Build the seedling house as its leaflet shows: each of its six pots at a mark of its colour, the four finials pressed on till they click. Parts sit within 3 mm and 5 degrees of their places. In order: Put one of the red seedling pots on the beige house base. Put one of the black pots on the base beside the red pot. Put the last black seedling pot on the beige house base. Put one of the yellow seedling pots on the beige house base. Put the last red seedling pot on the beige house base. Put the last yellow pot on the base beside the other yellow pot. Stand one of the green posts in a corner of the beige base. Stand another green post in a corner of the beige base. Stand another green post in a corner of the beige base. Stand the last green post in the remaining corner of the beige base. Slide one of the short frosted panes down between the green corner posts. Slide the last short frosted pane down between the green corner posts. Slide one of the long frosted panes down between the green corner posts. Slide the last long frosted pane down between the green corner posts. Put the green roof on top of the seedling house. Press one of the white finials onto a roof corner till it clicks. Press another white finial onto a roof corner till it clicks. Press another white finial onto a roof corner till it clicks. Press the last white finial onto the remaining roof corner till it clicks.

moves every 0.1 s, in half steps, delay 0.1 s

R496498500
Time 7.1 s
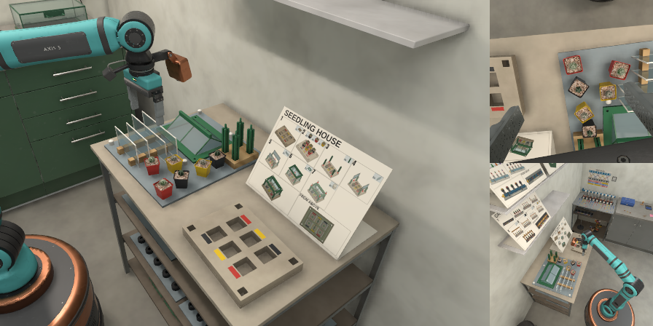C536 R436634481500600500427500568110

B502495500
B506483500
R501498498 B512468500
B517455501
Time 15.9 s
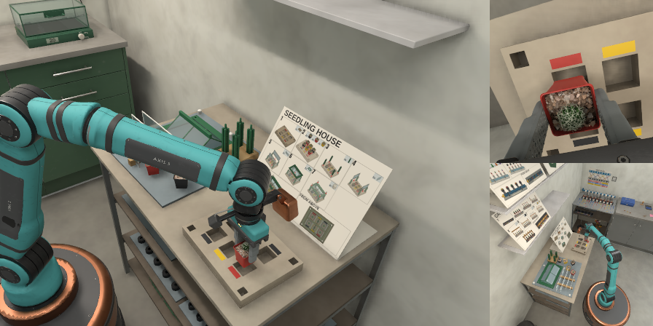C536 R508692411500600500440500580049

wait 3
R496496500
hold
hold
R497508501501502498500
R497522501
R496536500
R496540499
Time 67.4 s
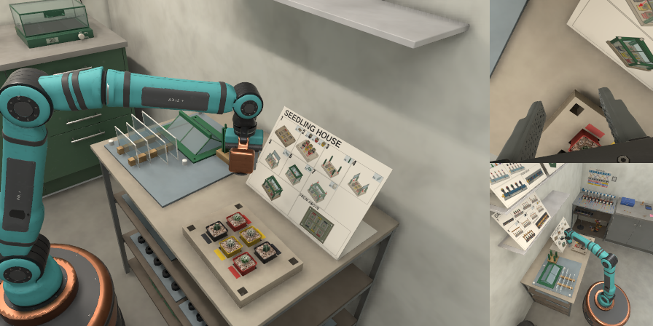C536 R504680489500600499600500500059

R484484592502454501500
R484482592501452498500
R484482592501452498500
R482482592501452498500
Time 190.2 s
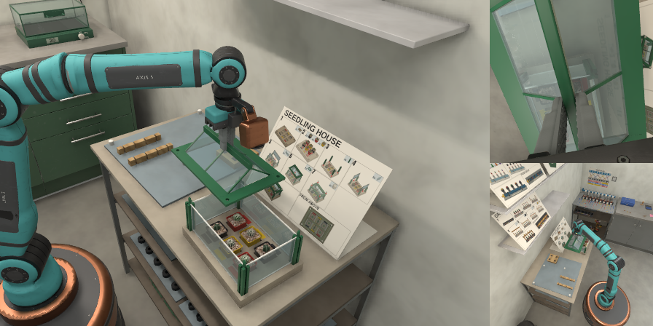C536 R494648464500600501580500561011

R543484366
R543502371
R540522378
R530542406
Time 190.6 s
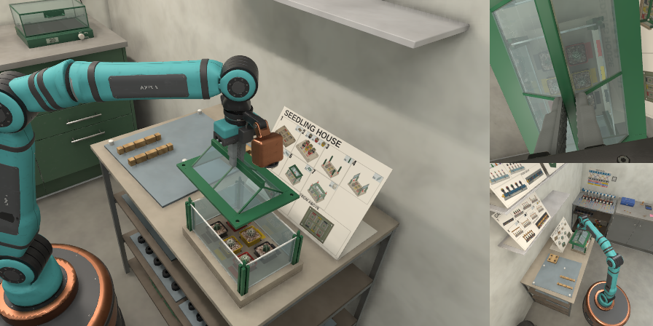C536 R501646443500600500580500560011

R519554439
R507552471
R500544489
R497526497
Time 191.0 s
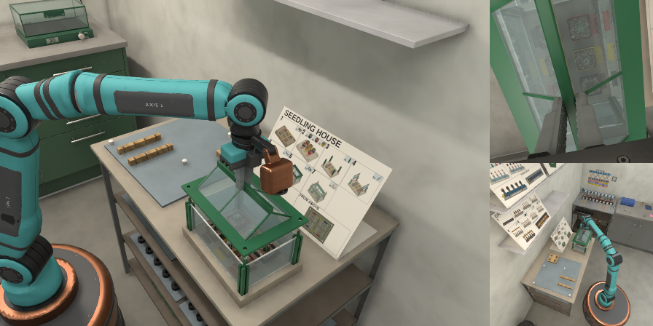C536 R505653431500600500580500560011

R498510499
R498500499
hold
hold
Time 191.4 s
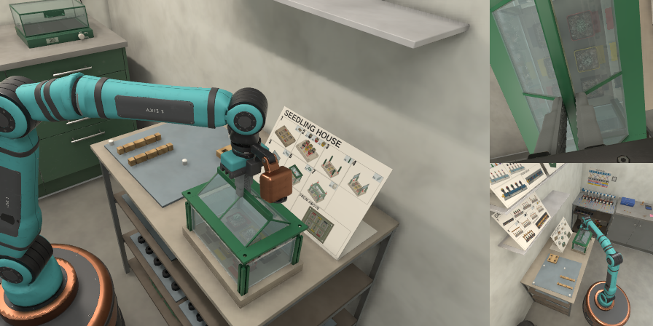C536 R505657430500600500580500560011

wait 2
R497496501500502500500
R497498501503502499500
R498502499
R496506499
R496508499
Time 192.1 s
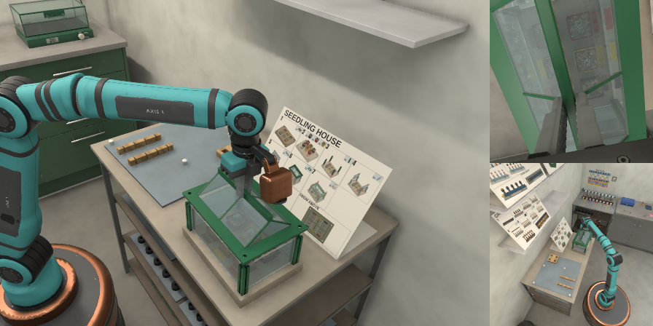C536 R505658430500600501581499559011

R496510500
R496510500
R497510501
R498510499
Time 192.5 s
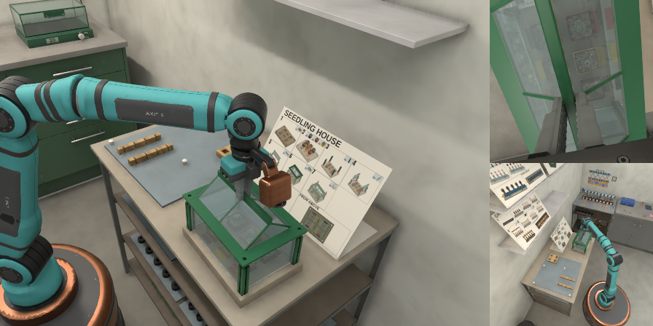C536 R505660430500600501581499559011

R498510499
R496510499
R496510500
R496506500
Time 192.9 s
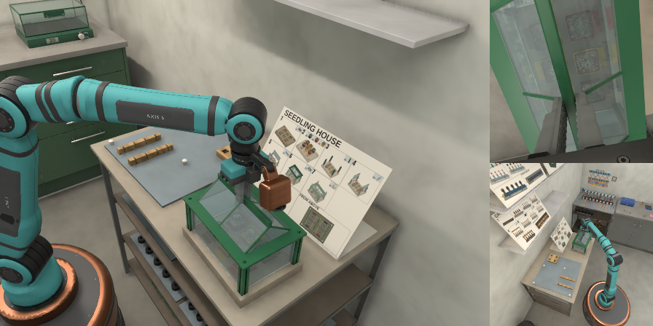C536 R505663430500600501581499559011

hold
hold
hold
hold
R498496499
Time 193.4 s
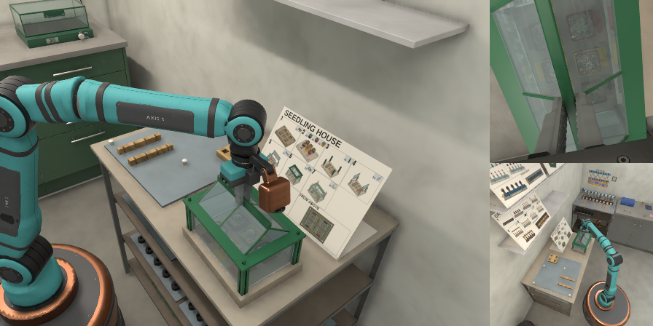C536 R505664430500600500581500559011

hold
R498498499
hold
hold
R497500501500500500516
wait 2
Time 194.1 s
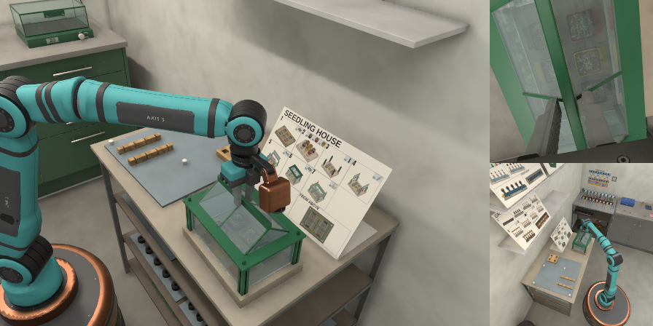C536 R505665430500600500581500559028

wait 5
R496496500
hold
hold
R496476499
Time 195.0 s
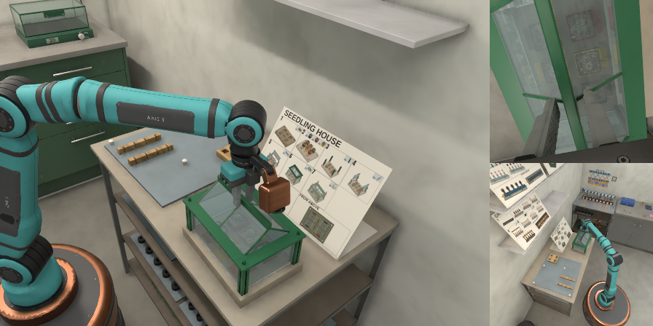C536 R505665430500600500581500559028

R497456503
R492434521
R484426547
R475446582
